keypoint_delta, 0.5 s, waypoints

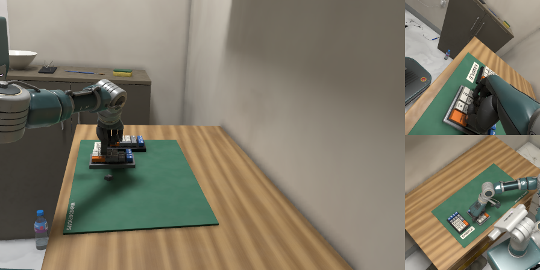R -263 431 1032, 1 100 -6, -21 6 98, 7, tips 17 31 106, 18 62 106, 6 43 74, -10 40 66, -21 39 60. Base. Camera 463, 3 32 95, 100 -9 0

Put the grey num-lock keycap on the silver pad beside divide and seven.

R518482449510500504489499505t500499500i499501502m500500500r500500500l500500499 B500500500
